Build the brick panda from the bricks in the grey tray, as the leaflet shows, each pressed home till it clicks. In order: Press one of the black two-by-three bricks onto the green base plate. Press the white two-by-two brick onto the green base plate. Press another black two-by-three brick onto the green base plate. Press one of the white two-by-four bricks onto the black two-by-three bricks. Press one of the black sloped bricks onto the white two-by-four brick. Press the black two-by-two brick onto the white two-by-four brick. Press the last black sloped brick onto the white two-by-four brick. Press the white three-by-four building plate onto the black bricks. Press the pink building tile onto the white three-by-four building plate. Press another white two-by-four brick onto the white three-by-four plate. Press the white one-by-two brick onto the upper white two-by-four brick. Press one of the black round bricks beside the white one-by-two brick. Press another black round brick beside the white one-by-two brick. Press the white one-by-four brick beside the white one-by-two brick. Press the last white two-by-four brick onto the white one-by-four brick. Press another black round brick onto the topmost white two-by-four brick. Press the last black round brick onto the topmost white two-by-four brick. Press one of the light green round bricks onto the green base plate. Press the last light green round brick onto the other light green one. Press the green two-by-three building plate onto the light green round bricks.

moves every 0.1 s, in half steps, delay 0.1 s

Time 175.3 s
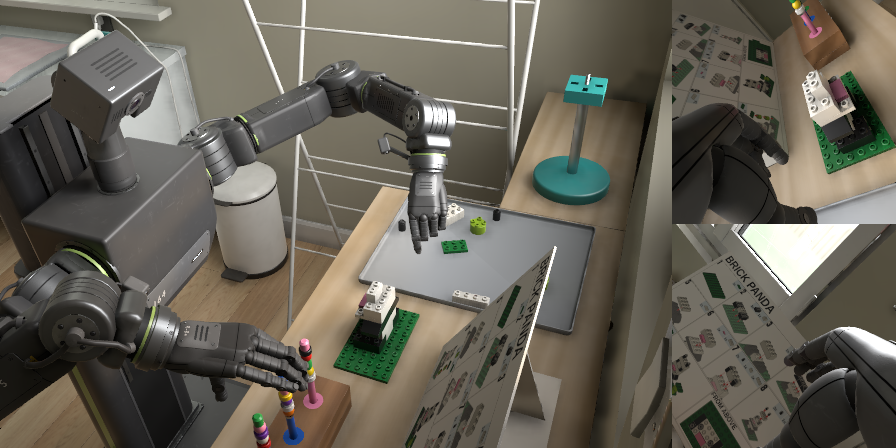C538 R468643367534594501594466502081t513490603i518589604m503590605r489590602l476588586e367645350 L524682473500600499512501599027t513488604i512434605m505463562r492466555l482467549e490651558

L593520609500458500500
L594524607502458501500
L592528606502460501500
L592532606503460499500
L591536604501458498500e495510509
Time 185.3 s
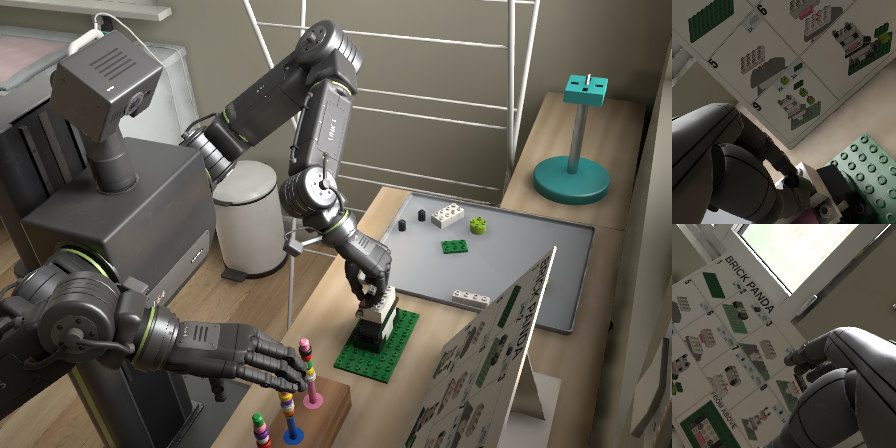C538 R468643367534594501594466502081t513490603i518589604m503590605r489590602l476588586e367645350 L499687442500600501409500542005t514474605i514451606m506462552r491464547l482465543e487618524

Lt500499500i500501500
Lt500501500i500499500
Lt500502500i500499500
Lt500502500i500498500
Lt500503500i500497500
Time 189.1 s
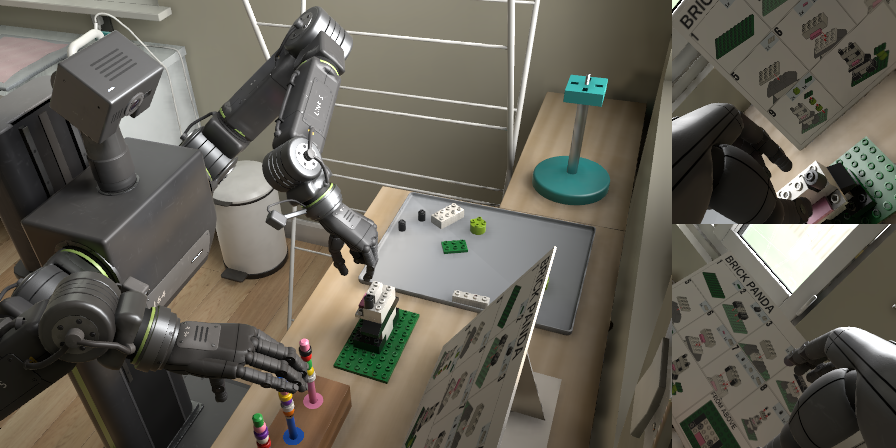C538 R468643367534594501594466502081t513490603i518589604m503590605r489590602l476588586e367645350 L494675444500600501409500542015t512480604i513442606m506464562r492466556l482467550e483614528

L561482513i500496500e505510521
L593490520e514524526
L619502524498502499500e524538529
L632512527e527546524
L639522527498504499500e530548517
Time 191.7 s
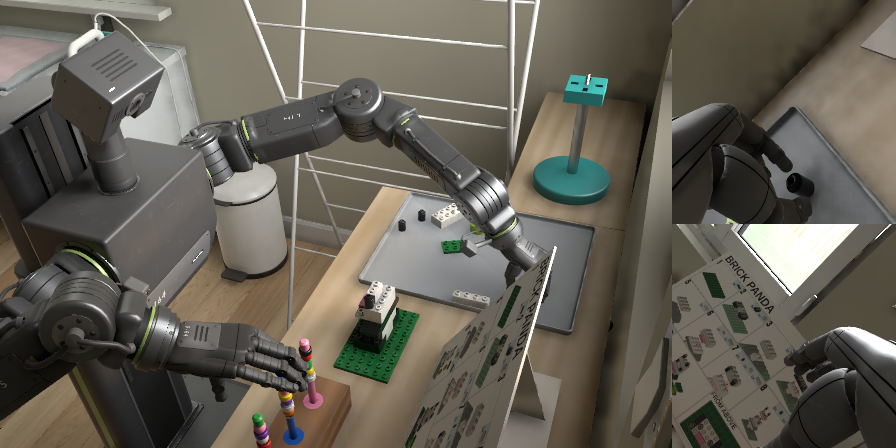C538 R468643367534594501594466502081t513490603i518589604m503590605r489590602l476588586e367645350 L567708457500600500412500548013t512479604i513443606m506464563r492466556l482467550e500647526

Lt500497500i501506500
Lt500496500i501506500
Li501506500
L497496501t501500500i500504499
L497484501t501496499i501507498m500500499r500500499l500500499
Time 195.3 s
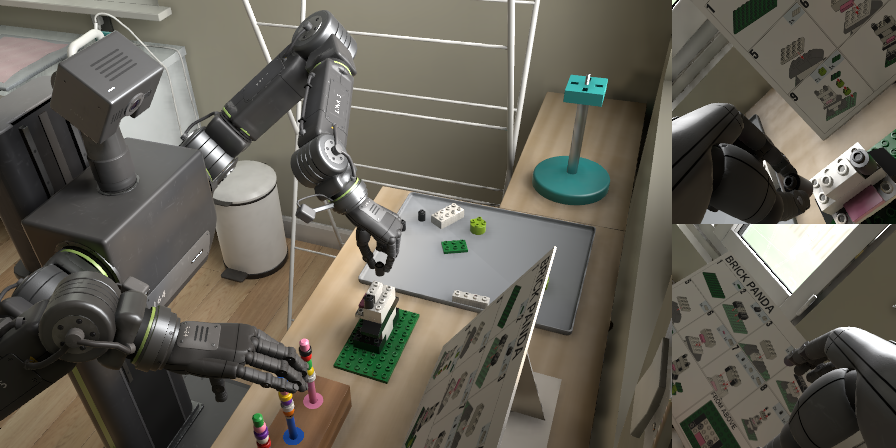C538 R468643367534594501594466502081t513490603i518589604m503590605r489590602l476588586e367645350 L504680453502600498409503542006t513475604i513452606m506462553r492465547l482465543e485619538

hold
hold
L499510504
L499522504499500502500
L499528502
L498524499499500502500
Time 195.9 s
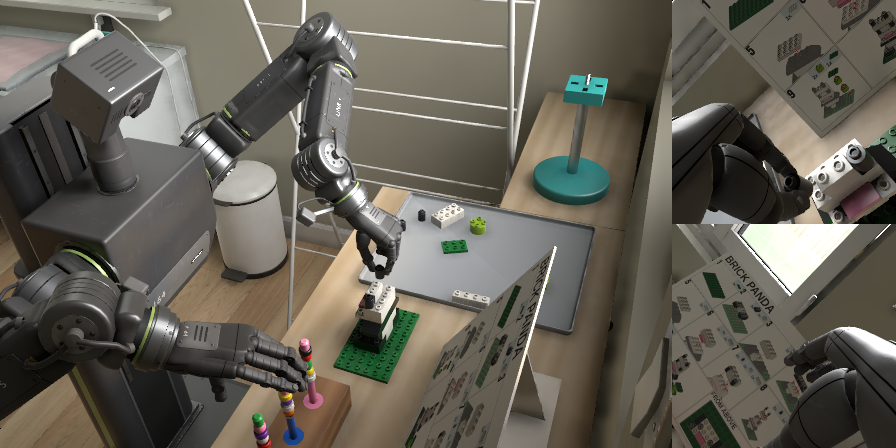C538 R468643367534594501594466502081t513490603i518589604m503590605r489590602l476588586e367645350 L504682453502600498409502542006t513475604i513452606m506462553r492465547l482465543e486620538

L498516499
L497510501
L499506502t500491497i502510496r499499499
L499506502
L499506502
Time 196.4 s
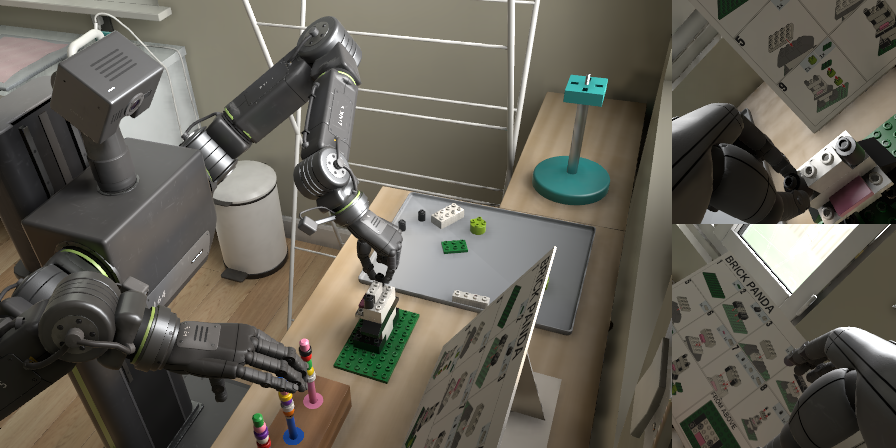C538 R468643367534594501594466502081t513490603i518589604m503590605r489590602l476588586e367645350 L504686453501600498409501542006t513475604i513452606m506462553r492465547l482465543e487622537

L497506501
hold
hold
hold
Lt501495499i501505499
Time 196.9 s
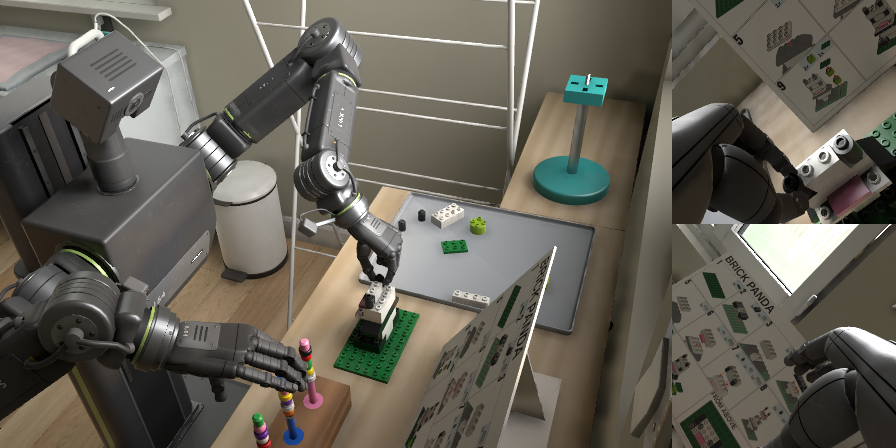C538 R468643367534594501594466502081t513490603i518589604m503590605r489590602l476588586e367645350 L504687453501600498409502542006t512475604i514452605m506462553r491464547l482465543e488622537

Lt500501500i500501500
L499500502i500499500
Lt500502500i500499499
Lt500502500i500498499
Lt500503500i499497500
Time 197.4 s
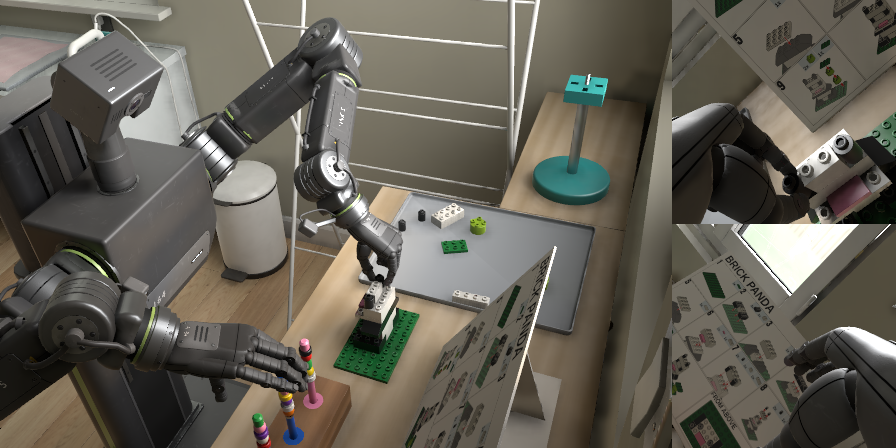C538 R468643367534594501594466502081t513490603i518589604m503590605r489590602l476588586e367645350 L504687453501600498409502542008t512477604i514451606m506462553r491464547l482465543e488622537

Lt500505500i499491500m500501503r500501503l500501503
Lt500503500
Lt501501500m500501507r500502506l500502505
Lt501499500r500501503
Lm499500505l500500502
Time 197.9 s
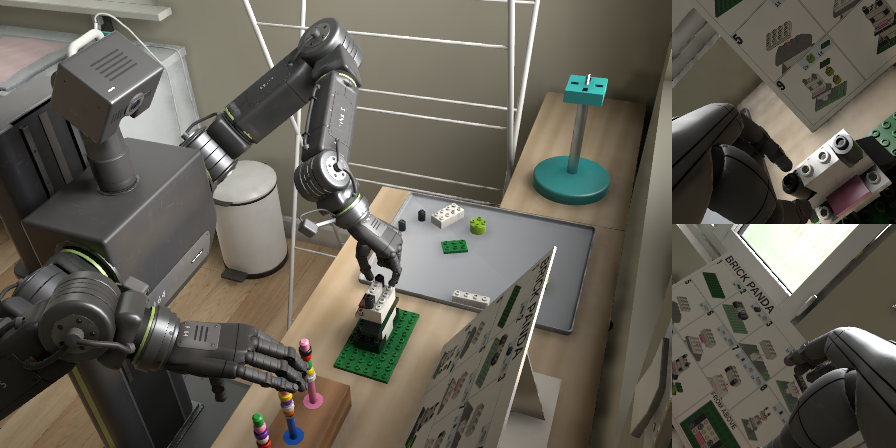C538 R468643367534594501594466502081t513490603i518589604m503590605r489590602l476588586e367645350 L504687453501600498409502542016t512481604i513442605m506464556r491465550l481466546e488622537

Lm499500503r500500502l501500501
Ll501500501
hold
L494488504r500500502l500500501
L487466506l500500501e487482508
L479458512502500501500e482476511
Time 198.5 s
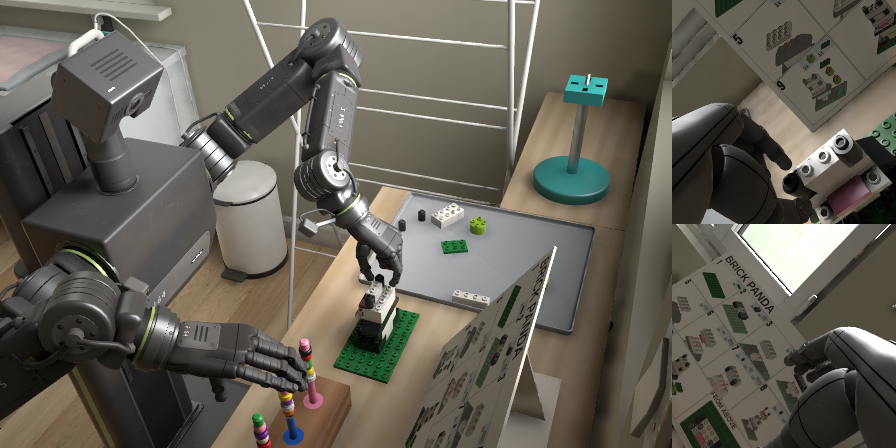C538 R468643367534594501594466502081t513490603i518589604m503590605r489590602l476588586e367645350 L504687453501600498409502542015t513480604i513441605m505464562r491466554l482467549e487622537

L470470513
L470492513
L480512510
L492518506
L499518504
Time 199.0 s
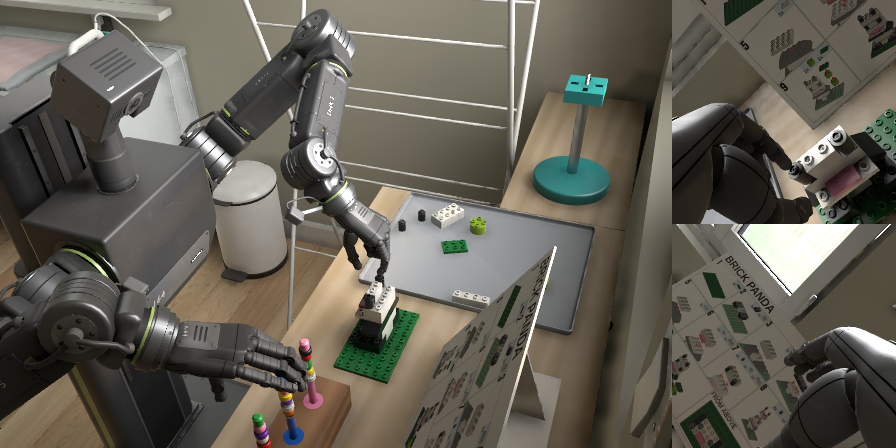C538 R468643367534594501594466502081t513490603i518589604m503590605r489590602l476588586e367645350 L499682455501600499409501542015t513480604i513441605m505464562r491466555l482467550e485619539

L499516502
hold
Li500501501
hold
hold
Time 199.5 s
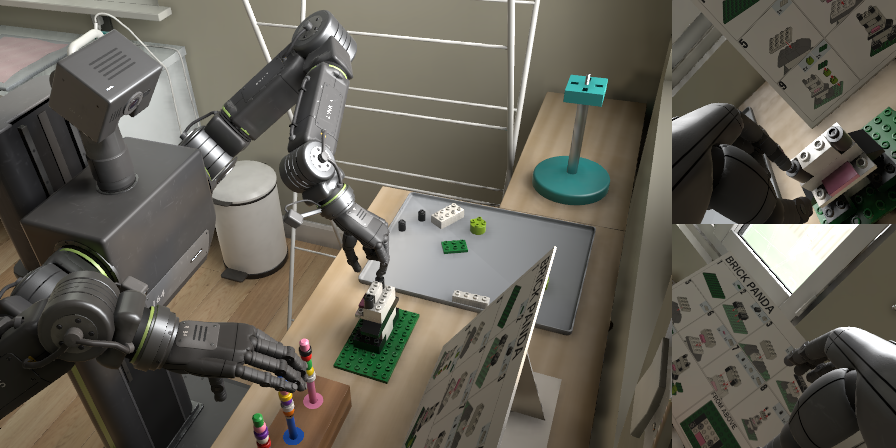C538 R467643367534594501594466502081t513490603i518589604m503590605r489590602l476588586e367645350 L499684455502600498409502542015t513480604i513442605m505464562r491466555l482467550e485620539

hold
L499496504
L499478504
L499456502
L497444501
L497454503e485484505
Le490490503
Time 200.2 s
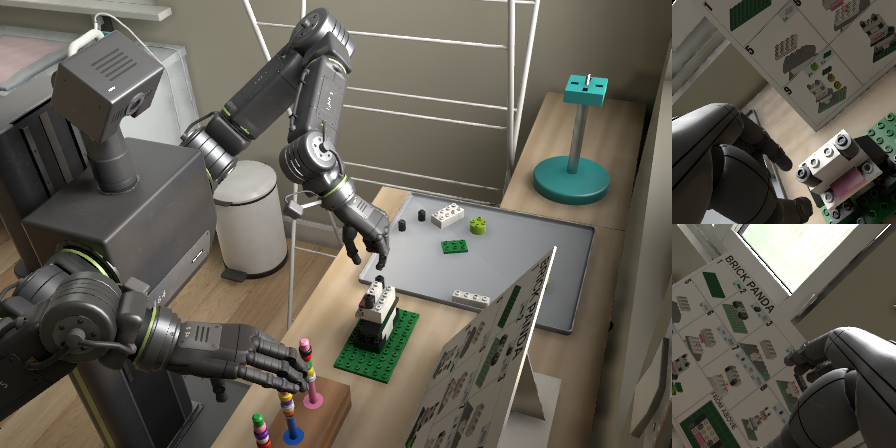C538 R468643367534594501594466502081t513490603i518589604m503590605r489590602l476588586e367645350 L499679455501600499409501542015t513480604i513442606m505464562r491466555l482467550e484618540

L499492502
hold
hold
L509490503t500502500i500497499
L524482504t500508500i500492499
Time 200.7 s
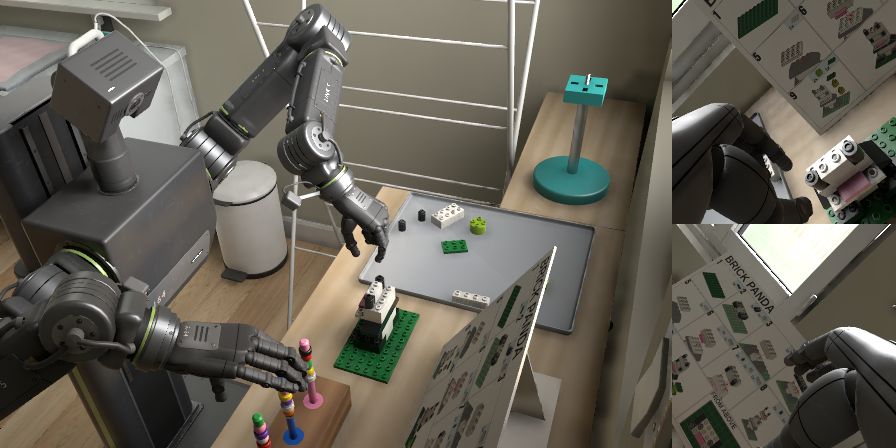C538 R468643367534594501594466502081t513490603i518589604m503590605r489590602l476588586e367645350 L499675455500600499409501542015t513480604i513442606m505464562r491466555l482467550e482617541

L558486510t500513501i500486500
L588498514500498500500t500517500i500483500
L614520519t500518500i500482500e523534508
L626538521500496500500t500516499i500485499e527540503
L629556519e529544495
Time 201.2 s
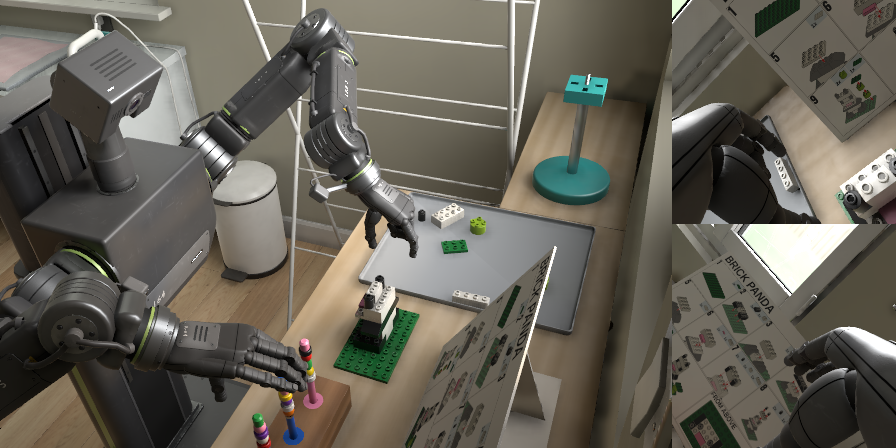C538 R468643367534594501594466502081t513490603i518589604m503590605r489590602l476588586e367645350 L509673456500600499409500542037t513495605i513426606m505464562r491466555l482467550e485621543

L622570519501496498500
L612584518t500502500
L596594516501498498500
L572598512501498498500
L546590508
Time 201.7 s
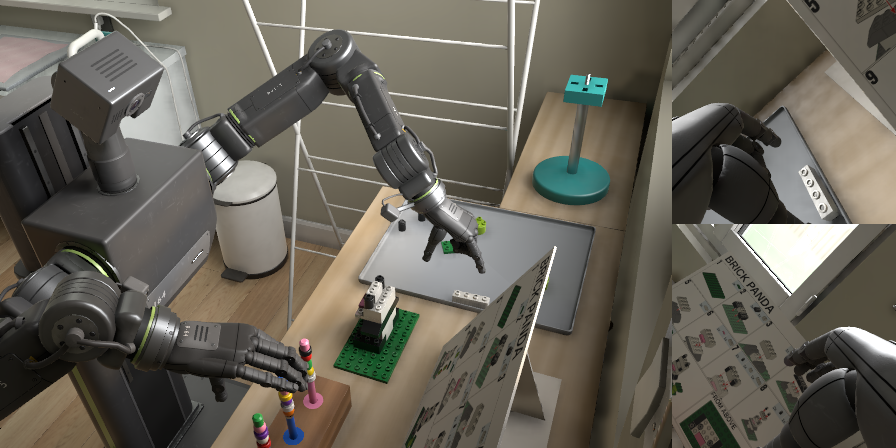C538 R468643367534594501594466502081t513490603i518589604m503590605r489590602l476588586e367645350 L537689460499600500408499540057t513508604i513413605m505464562r491466555l482467550e491631541

L521572505
L508552503e516538497
L501528503
L499512502
hold
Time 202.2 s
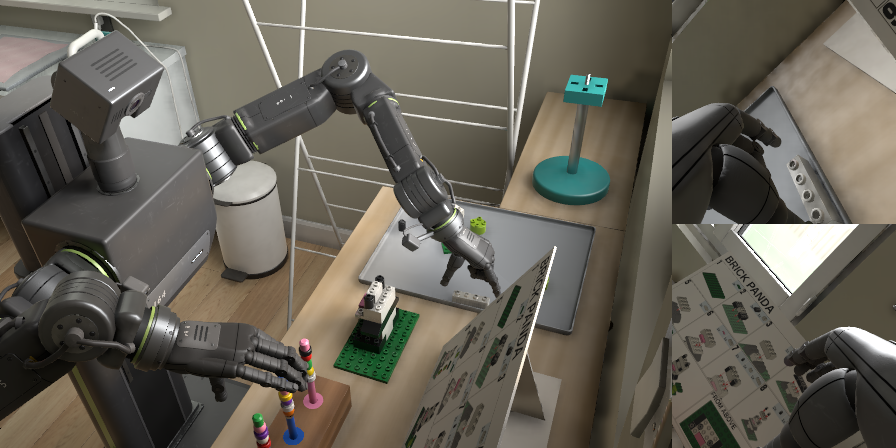C538 R468643367534594501594466502081t513490603i518589604m503590605r489590602l476588586e367645350 L543703461500600500408500539057t513508604i513413605m505464562r491466555l482467550e495639539

hold
hold
L497510501t500494501i500507501
L497520501
L497526501t500494500i500507500
L499524502t500496500i500504500
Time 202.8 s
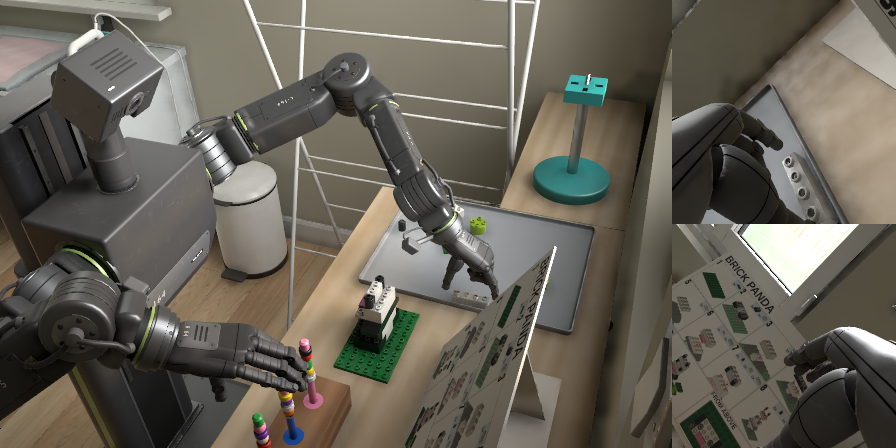C538 R468643367534594501594466502081t513490603i518589604m503590605r489590602l476588586e367645350 L543706461500600500408500539050t513504605i513419605m505464562r491466555l482467550e496641539

Lt500497500i500504500
Lt500496500i500505500
Lt500496500i500505500
Li500505500
L499486502
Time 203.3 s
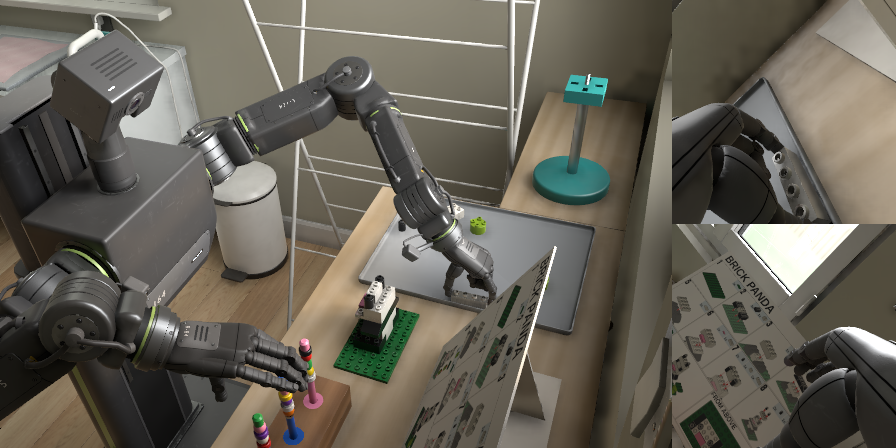C538 R468643367534594501594466502081t513490603i518589604m503590605r489590602l476588586e367645350 L543709461500600500408500539042t513499605i513425605m505464562r491466555l482467550e496642539

L499472502t500492500i500509500m500500498r500500499l501500499
L499456502t501486501i501513500m501500497r500500497l501500498
L497452501i501513500
L497462501t500485500i501515499m500500497l501500498
Lm500500497r500500498l501500498
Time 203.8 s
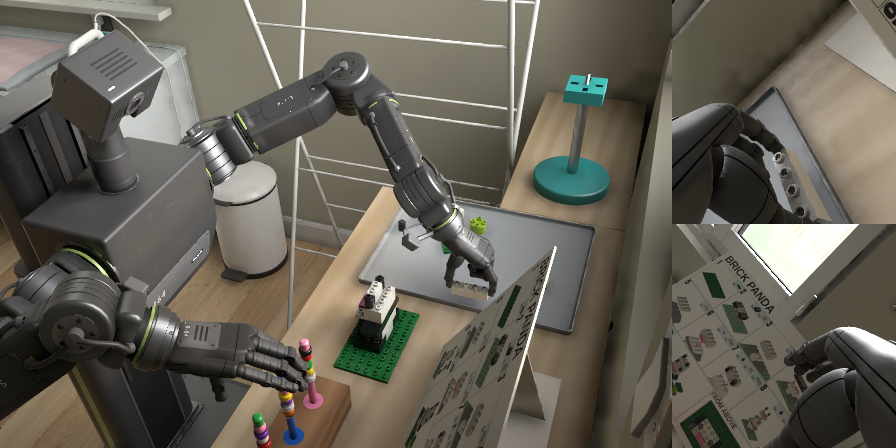C538 R468643367534594501594466502081t513490603i518589604m503590605r489590602l476588586e367645350 L543702461500600500408500539040t513498605i513427605m506464559r491466553l482467548e496640540

Lr500500498
Lm500500497r500500498l500500498
hold
L499496502m500500498r500500498l500500498
L497484501500506500500
L497470501500514500500m500499498r500499498l500499498
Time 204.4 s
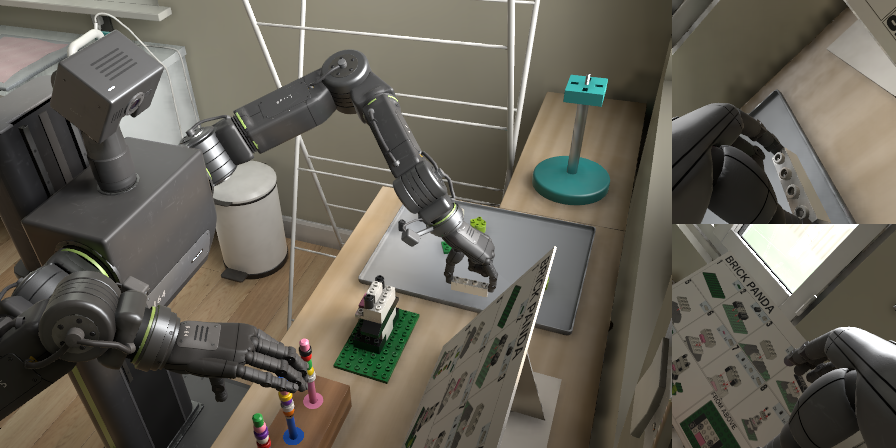C538 R468643367534594501594466502081t513490603i518589604m503590605r489590602l476588586e367645350 L543700461500600500408500539040t513498605i513427605m505464555r492466550l482467545e495639540

L492458499500526500500e491486514
L488450498500536500500e490488518
L483448494500544500500e489490519
L477448492500548500500m500499500r500499499l500499500e492496518
L472452490499550502500e494500517
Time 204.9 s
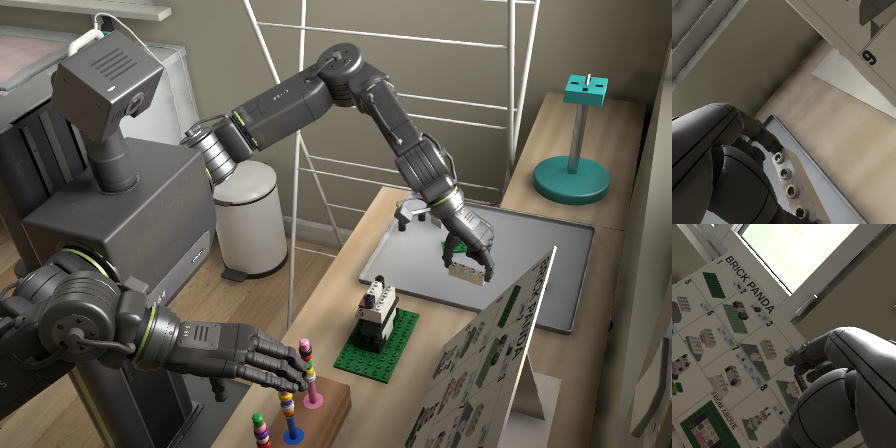C538 R468643367534594501594466502081t513490603i518589604m503590605r489590602l476588586e367645350 L541691460500600500419500559041t513498605i513427605m505463553r492466548l482466543e493637543

L468454489499550502500e495502513
L464458487498548499500
L462460487498548499500
L458464486500548500500
L457468485500548500500
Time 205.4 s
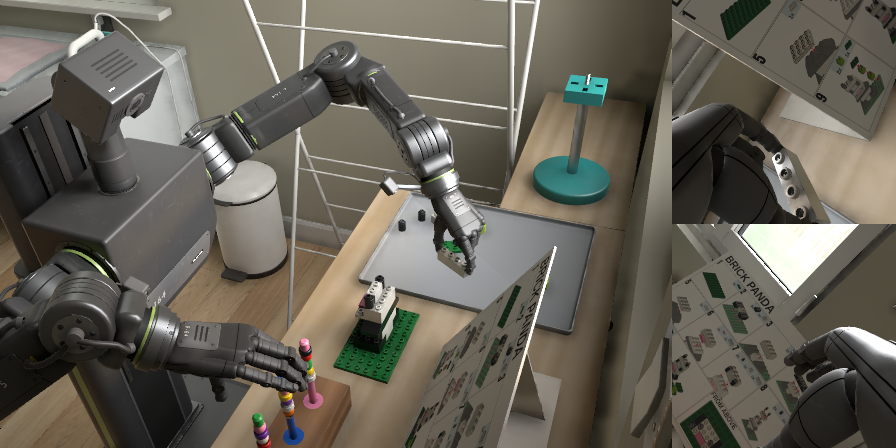C538 R468643367534594501594466502081t513490603i518589604m503590605r489590602l476588586e367645350 L534682457500600500445500584041t513498605i513427605m505462553r492465547l482465543e492637546

L453472482500548500500
L452476481499550502500
L452478481499550502500
L451480483499548502500e507504486
L449482482500548500500e508504484
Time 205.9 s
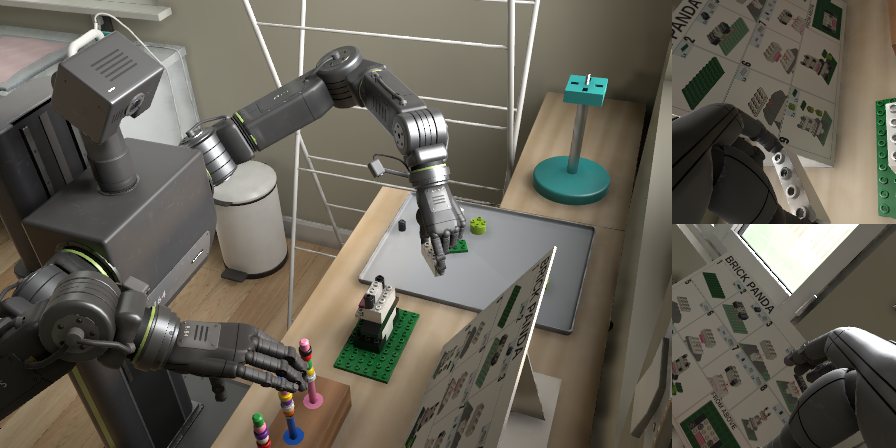C538 R468643367534594501594466502081t513490603i518589604m503590605r489590602l476588586e367645350 L525677453500600500479500598041t513498605i513427605m505462553r492465547l482465543e493639545

L449484482500548500500e507500481
L448490480500548500500
L448492480500548500500
L448496480500548500500
L449500482499548502500
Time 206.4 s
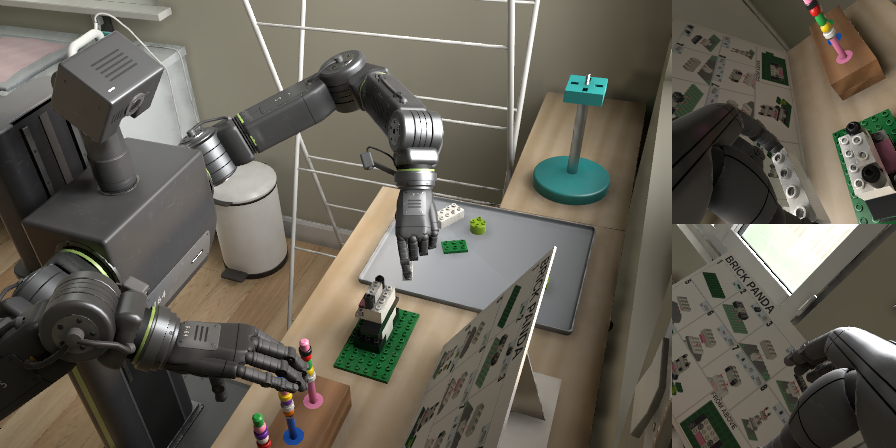C538 R468643367534594501594466502081t513490603i518589604m503590605r489590602l476588586e367645350 L514674449501600500514500599041t513498605i513427605m505462553r492465547l482465543e495640541

L451512483499546502500
L457520485499542502500
L470528489500528500500
L483530494
L494524500500504500500
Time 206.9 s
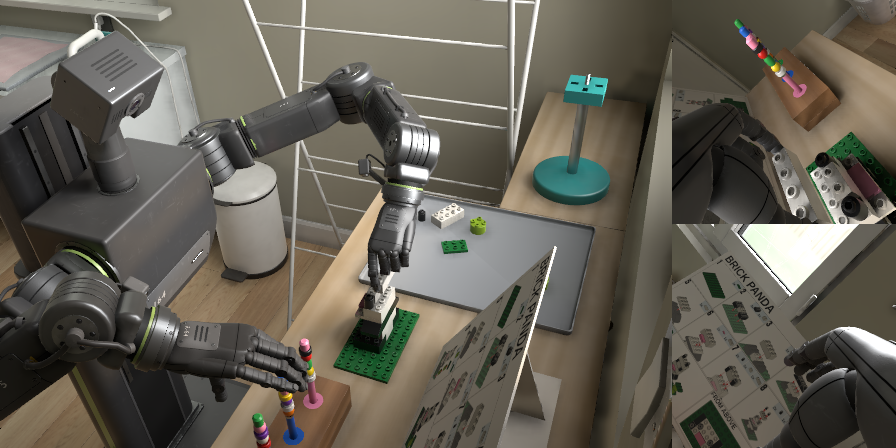C538 R468643367534594501594466502081t513490603i518589604m503590605r489590602l476588586e367645350 L505678445500600500542500591041t513498605i513427605m505462553r492465547l482465543e497643536

L497518501e500500500
Le500498500
hold
hold
hold
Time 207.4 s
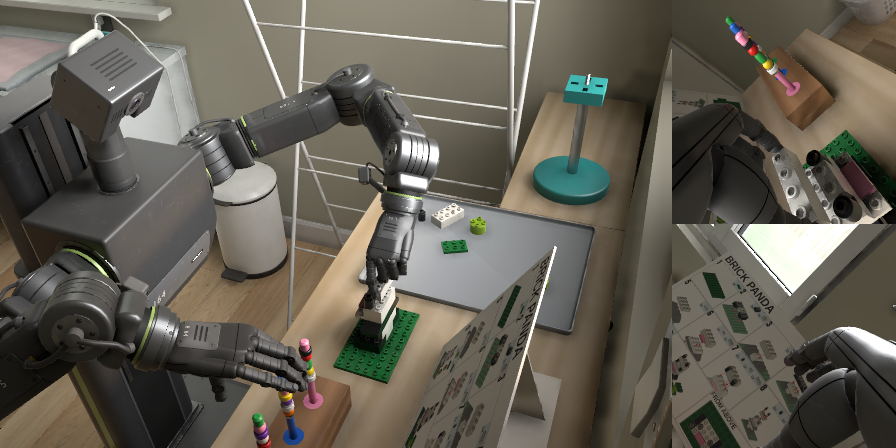C538 R468643367534594501594466502081t513490603i518589604m503590605r489590602l476588586e367645350 L505681445500600500543500590041t513498605i513427605m505462553r492465547l482465543e498644536

L499512504
L498522506
L496528505
L496524505500498500500
L497516503
L497510501
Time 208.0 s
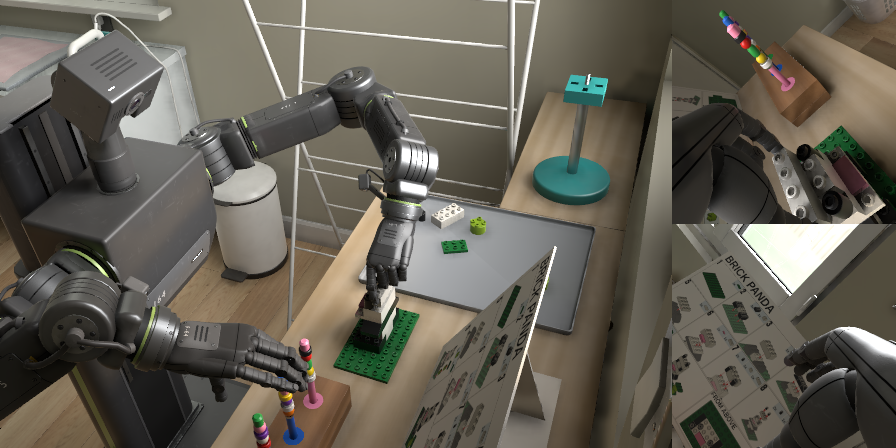C538 R468643367534594501594466502081t513490603i518589604m503590605r489590602l476588586e367645350 L505685445500600500542500591041t513498605i513427605m505462553r492465547l482465543e498646537

L499506502
L499506502
L499506502
hold
L497504501
